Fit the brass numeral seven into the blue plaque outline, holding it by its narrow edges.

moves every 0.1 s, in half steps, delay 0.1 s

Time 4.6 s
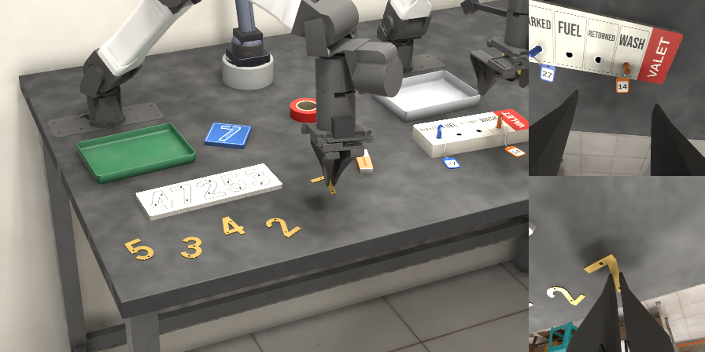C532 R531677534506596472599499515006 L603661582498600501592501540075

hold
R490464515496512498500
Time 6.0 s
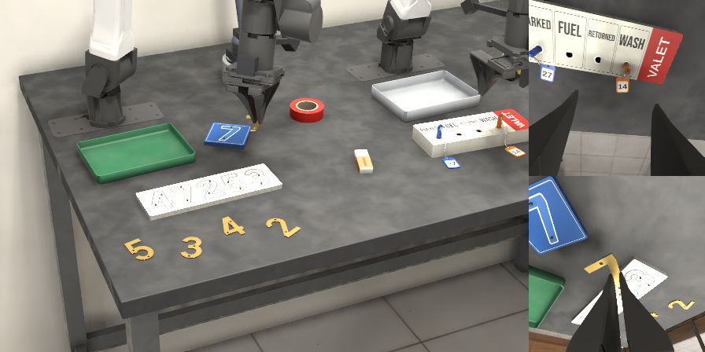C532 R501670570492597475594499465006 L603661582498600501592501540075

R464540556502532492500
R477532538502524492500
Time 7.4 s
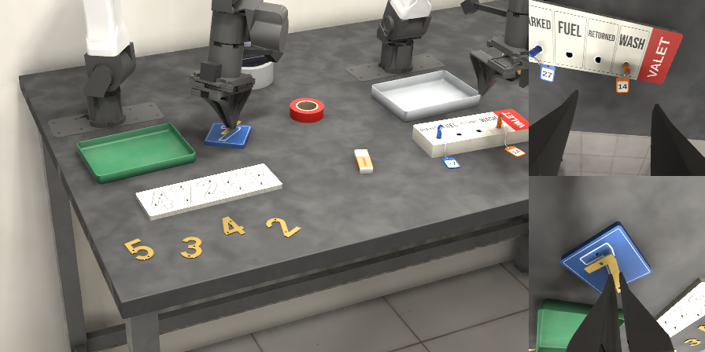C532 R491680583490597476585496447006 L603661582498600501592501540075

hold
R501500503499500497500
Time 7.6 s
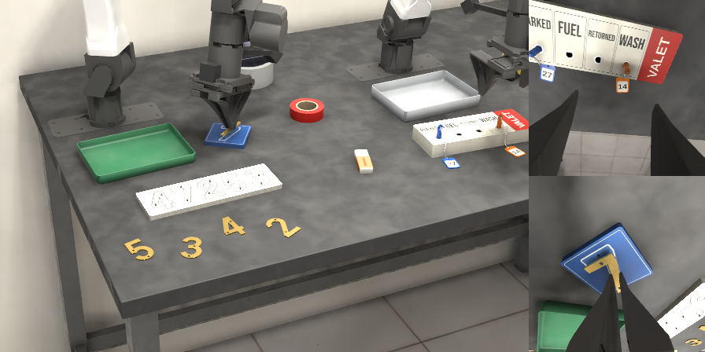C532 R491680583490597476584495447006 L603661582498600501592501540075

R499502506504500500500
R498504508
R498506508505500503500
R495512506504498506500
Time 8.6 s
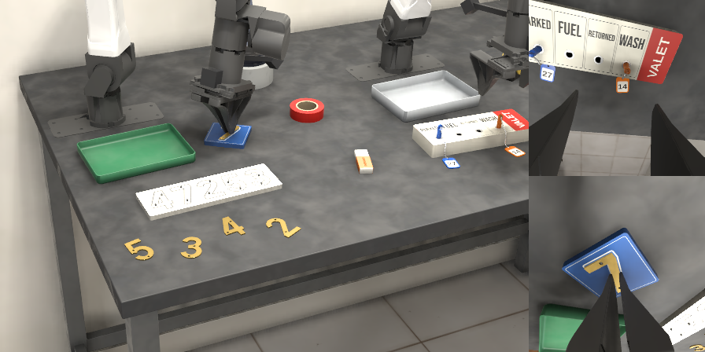C532 R490683584486596478585500447006 L603661582498600501592501540075

hold
R499502502500500500500
R504496502499500497511
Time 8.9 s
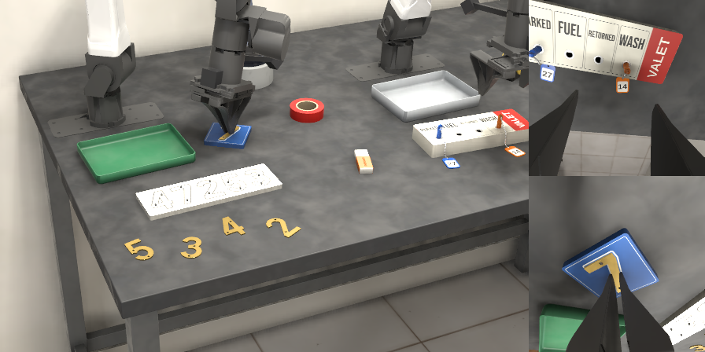C532 R490683584486596478585500447006 L603661582498600501592501540075

R504494500
R507494499
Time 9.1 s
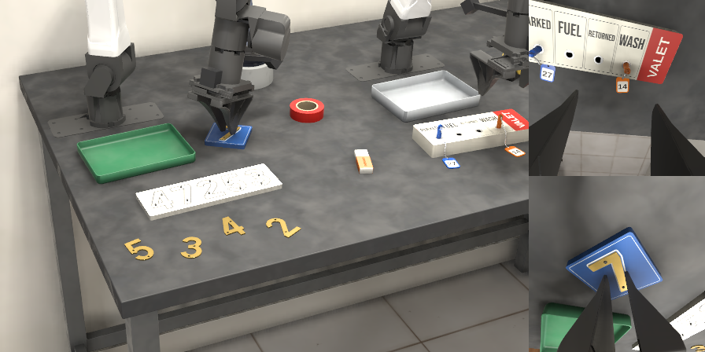C532 R490683584485596478585501447017 L603661582498600501592501540075

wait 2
R505486503501498494500
R503474508504496491516
R501448521516496490500
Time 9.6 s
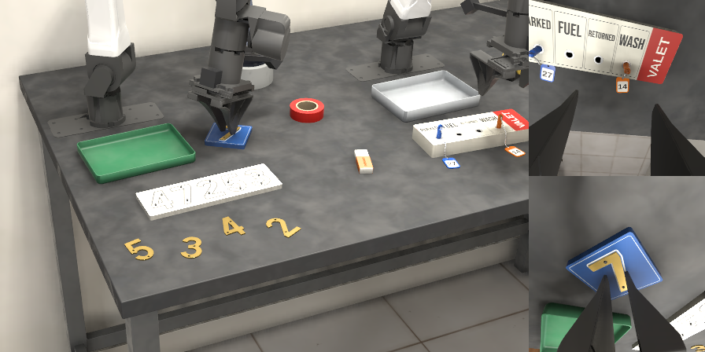C532 R490683584485596478585501447018 L603661582498600501592501540075

R501424531530494488516
R508406535539496483500
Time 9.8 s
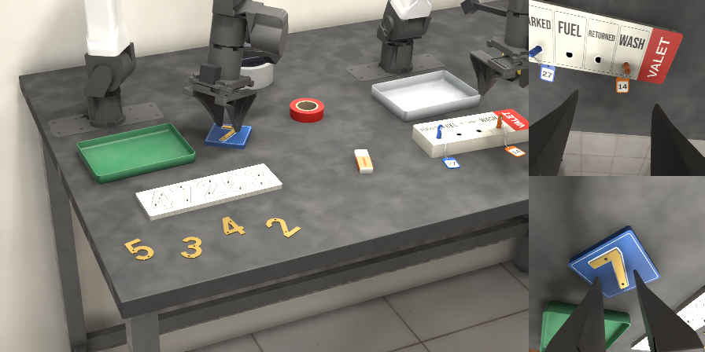C532 R490680585488597480585500447043 L603661582498600501592501540075

R517400528542496478500
R516414521535498477500
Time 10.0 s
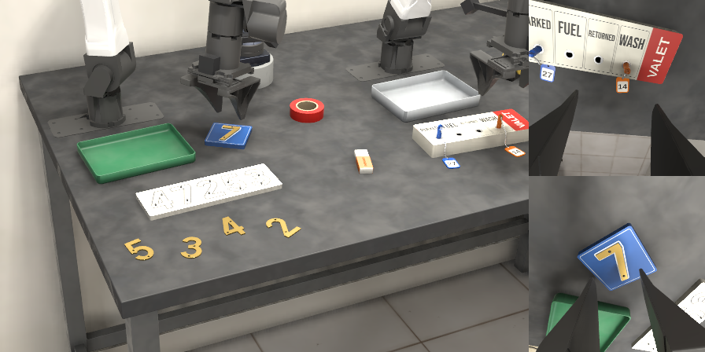C532 R491674586492599488585500447044 L603661582498600501592501540075

R511436514525498481500
hold
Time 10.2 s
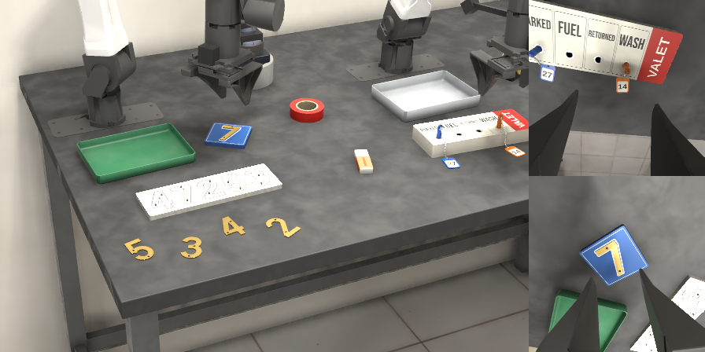C532 R493668586498600495584499446044 L603661582498600501592501540075

R502476510510498494500
R501482507
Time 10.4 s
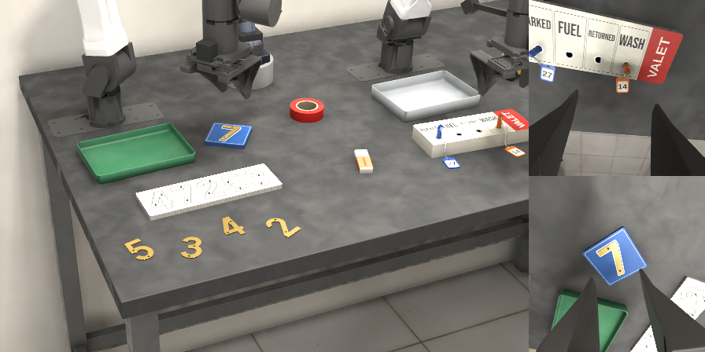C532 R493666587500600499584499446044 L603661582498600501592501540075

hold
hold
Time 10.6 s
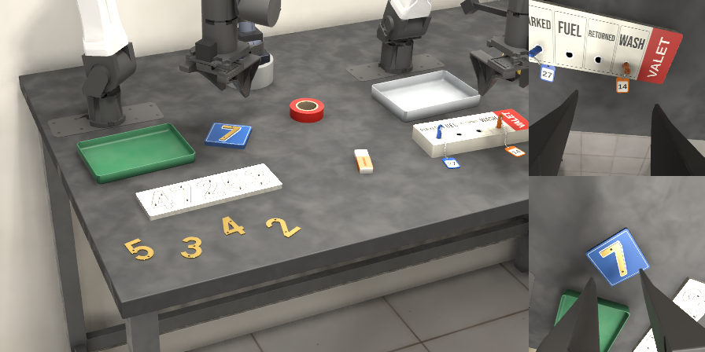C532 R492666588500600500585500447044 L603661582498600501592501540075

hold
hold
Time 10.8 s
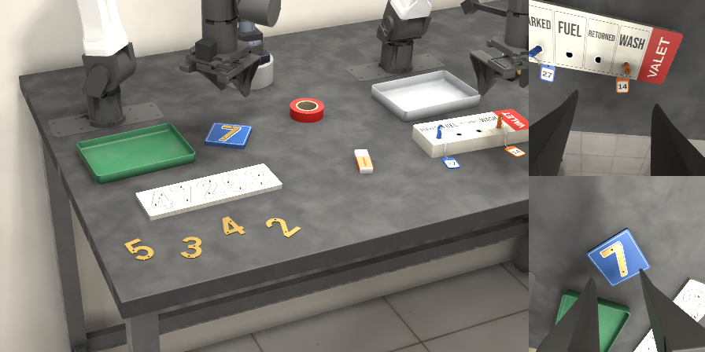C532 R492666588500600500585500447044 L603661582498600501592501540075

hold
hold
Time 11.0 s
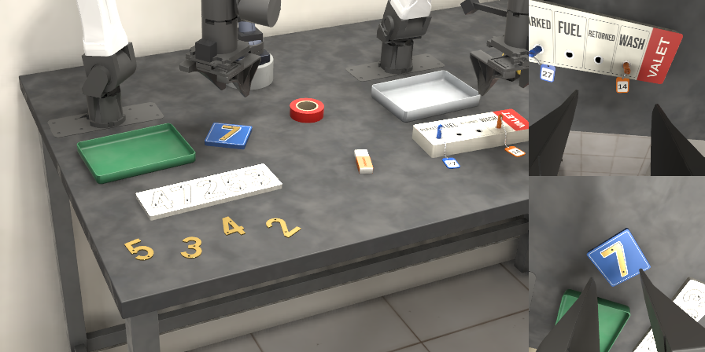C532 R492666588500600500585500447044 L603661582498600501592501540075

hold
hold
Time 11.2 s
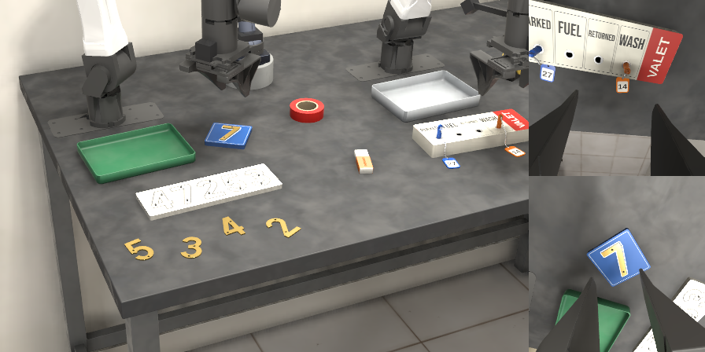C532 R492666588500600500585500447044 L603661582498600501592501540075

hold
hold
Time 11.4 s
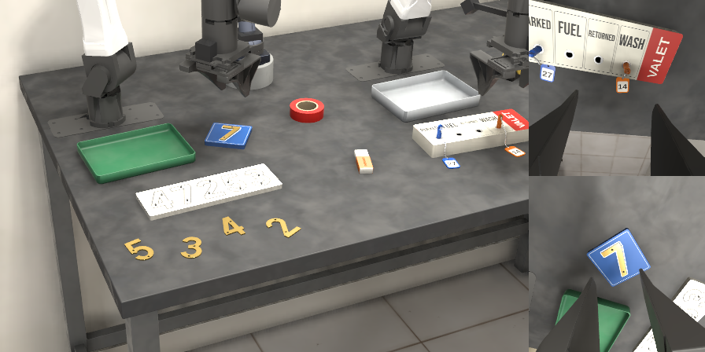C532 R492666588500600500585500447044 L603661582498600501592501540075

done
